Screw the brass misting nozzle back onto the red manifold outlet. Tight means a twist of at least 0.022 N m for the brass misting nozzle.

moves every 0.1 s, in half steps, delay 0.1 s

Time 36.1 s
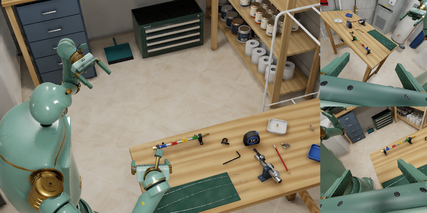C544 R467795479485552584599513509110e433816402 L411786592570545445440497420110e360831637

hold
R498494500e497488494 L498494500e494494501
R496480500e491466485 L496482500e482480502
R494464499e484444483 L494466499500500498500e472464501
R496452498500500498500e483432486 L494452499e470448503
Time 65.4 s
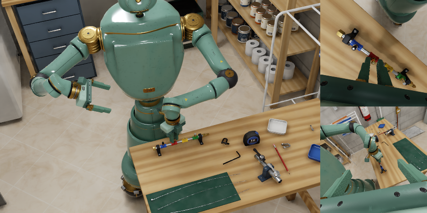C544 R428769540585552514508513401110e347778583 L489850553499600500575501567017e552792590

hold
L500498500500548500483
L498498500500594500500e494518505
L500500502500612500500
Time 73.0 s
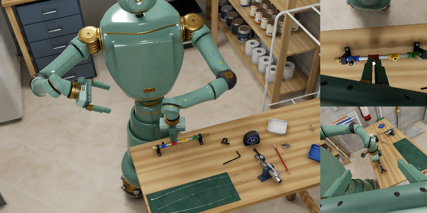C544 R428769540585552514508513401110e347778583 L489850553500600500599501488007e551794590

L500500502502614500500
L500500502502612500500
L500500502500612500500e495518507
L500500502502614500500
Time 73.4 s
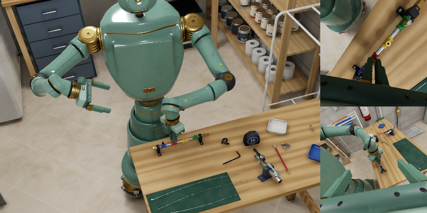C544 R428769540585552514508513401110e347778583 L489850553500600501558501418007e550798591

L500500500502612500500
L500500500502612500500e493518509
L500500500500614502500
L500500500500614502500
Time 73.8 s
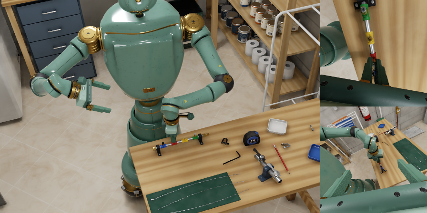C544 R428769540585552514508513401110e347778583 L489850553500600501478501402007e549802593

L500498500500612500500
L500498500500612500500e491518507
L500498498500612500500
L500498498500614500500
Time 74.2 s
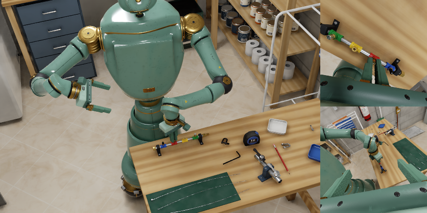C544 R428769540585552514508513401110e347778583 L489851553500600501413500450007e547805594

L500498498500612500500e491518507
L498498498500612500500
L498498498500614500500
L498498498500614500500e489518509
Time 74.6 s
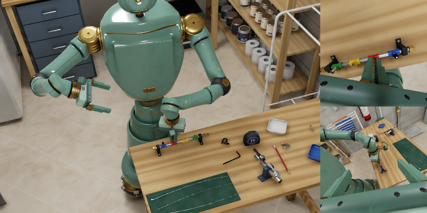C544 R428769540585552514508513401110e347778583 L489851554501600500405500531007e546809596

L498498498502612500500
L498498498502612502500
L498498498500612502500e487518509
L498498498500606502500
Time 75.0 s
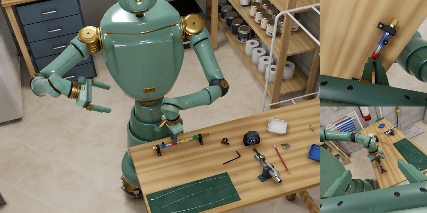C544 R428769540585552514508513401110e347778583 L489851553500600501459499591007e544812597

L496498498500568500500
hold
hold
L496498498498500502500
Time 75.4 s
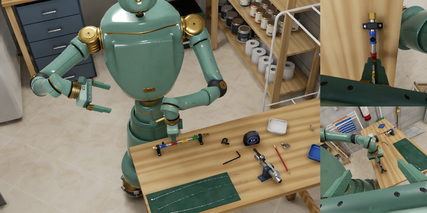C544 R428769540584552514508513401110e347778583 L489851553501600500498500600007e542814599

hold
hold
L500500500500500500500
hold
hold
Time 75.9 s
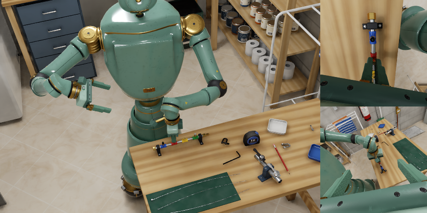C544 R428769540585552514508513401110e347778583 L489851553500600500499500600007e542814599

hold
L500500500500500500500
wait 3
L500500500500490500514
L498498500498450502510
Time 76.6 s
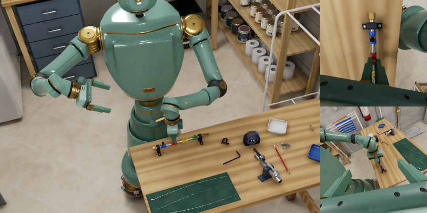C544 R428769540585552514508513401110e347778583 L489851553500600500499500600007e542814599

L498498498498410502500
L498498500498392500500e507486491
L500500500498388500500
L500500500498386500500
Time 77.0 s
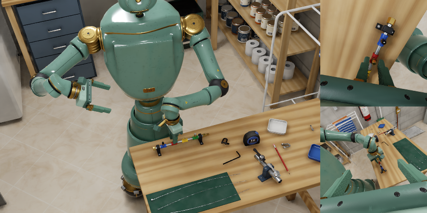C544 R428769540585552514508513401110e347778583 L489851553500600500447500585021e544812598

L500498500500386500500
L500498502498388500500e507486493
L500498502498388500500
L500500502498388500500
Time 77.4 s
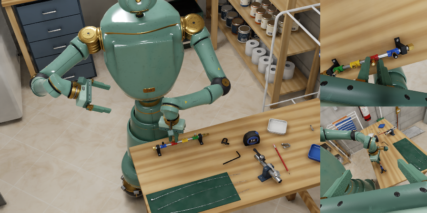C544 R428769540585552514508513401110e347778583 L489851553501600499402501518017e546808596

L500500500498386500500e507486493
L500500502498386500500
L502498502498388500500
L502498502498388500500e505486493
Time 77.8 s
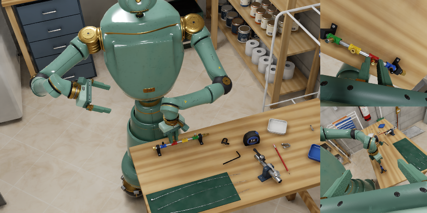C544 R428769540585552514508513401110e347778583 L489851553501600499421501439017e547805594

L500500502500388502500
L500500500498386502500
L500498500498386500500
L500498502500388500500
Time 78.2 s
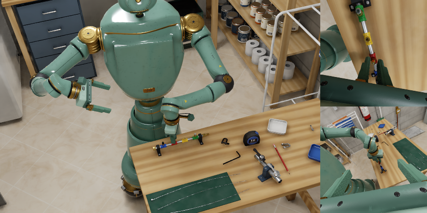C544 R428769540585552514508513401110e347778583 L489851553501600500492500400017e549802593

L500498502500388500500e502488496
L500500502498388500500
L500500502498388500500
L500500500498386500500
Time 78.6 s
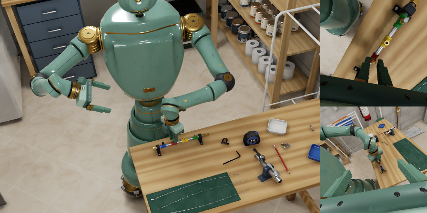C544 R428769540585552514508513401110e347778583 L489851553501600500568500427017e550798592

L500498500498386500500
L500498502500388500500e504488496
L500498502500388500500
L500500502498386500500
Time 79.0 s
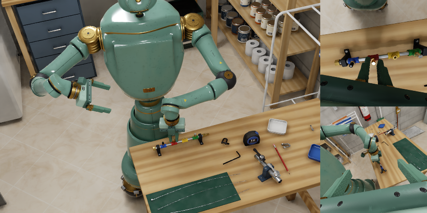C544 R428769540585552514508513401110e347778583 L489851553500600501600500501017e551795590

L500500500498394500500
L500498500498434500500
L500498502500476500500
hold
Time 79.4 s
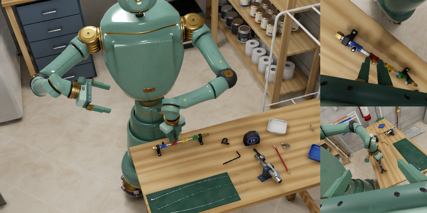C544 R428769540585552514508513401110e347778583 L489851553500600500576500565017e551792589

hold
L500500500500546502483
L500500500500592502500e499520506
L500500502500612500500
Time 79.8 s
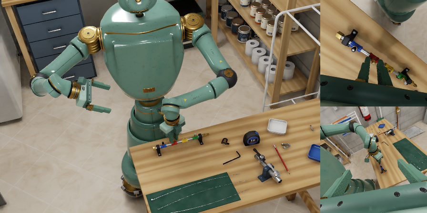C544 R428769540585552514508513401110e347778583 L489851553500600501582500557012e551792589

L500500502502614500500
L500500502502614500500
L500498502502614502500e495520509
L500498502502614502500
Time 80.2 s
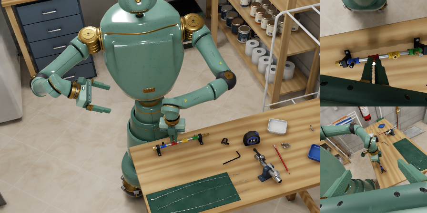C544 R428769540585552514508513401110e347778583 L489851553500600501598500478007e551796590

L500498500502612500500
L500498500500612500500
L500498500500614502500
L500498500502614502500e493520507
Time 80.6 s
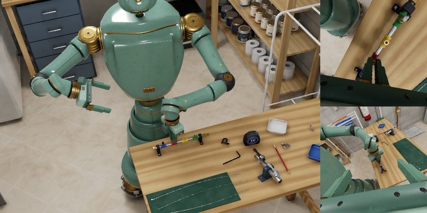C544 R428769540585552514508513401110e347778583 L489851553500600501549501413007e550799592

L500498500502612500500
L500498500500612500500
L500498500500612502500
L500498500500612502500e493518509
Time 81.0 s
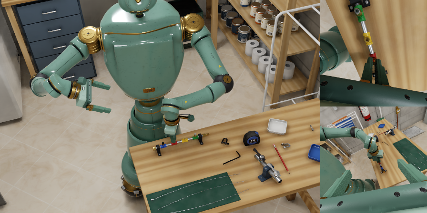C544 R428769540585552514508513401110e347778583 L489851553500600501468501405007e548803593

L500498500500614500500
L500498500500614500500
L500498500502612500500e491516507
L500498498502612500500
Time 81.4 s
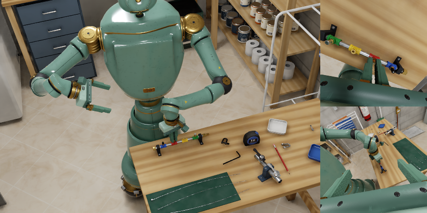C544 R428769540585552514508513401110e347778583 L489851553501600501408501460007e547806595

L498498498500614502500
L498498498500614502500
L498498498500612500500e489518509
L498498498500612500500
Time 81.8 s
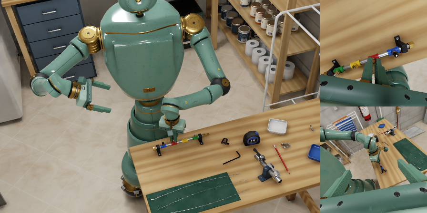C544 R428769540585552514508513401110e347778583 L489851553500600500409500541007e545809596

L498498498500612502500
L498498498500612502500e487518509
L498498498500606500500
L498496498500568500500
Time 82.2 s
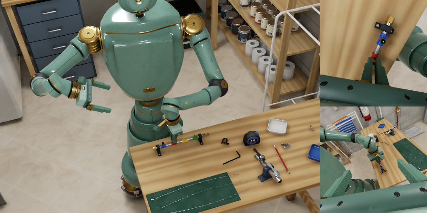C544 R428769540585552514508513401110e347778583 L489851553500600500469500595007e543813598

hold
hold
hold
L500500500500500500500
hold
